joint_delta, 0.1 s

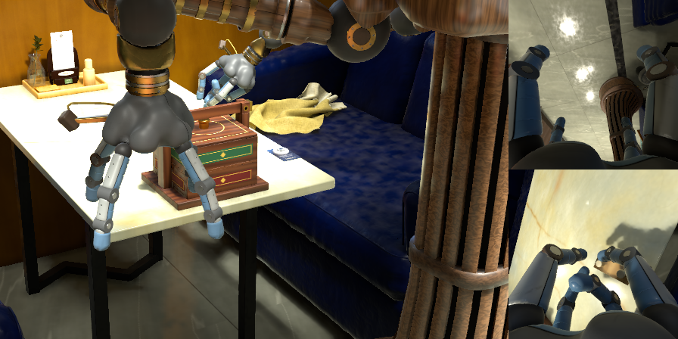R joints 26 73 -93 56 98 -39 149, 965 -61 74, 42 52 -74, -46 -58 -67, 0, tips 0 -29 179, 25 0 178, 0 -26 113, -25 0 179. L joints 53 102 84 106 -103 -93 40, -60 798 359, 0 0 -100, 94 34 0, 195, tips 0 110 179, 110 0 179, 0 -110 179, -110 0 179. Torso joints 241. Base. Camera -1006 1392 895, 71 -59 -39, -63 -77 2

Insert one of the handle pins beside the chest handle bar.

R497493504490501500489500t500500500m500500500 B500500500
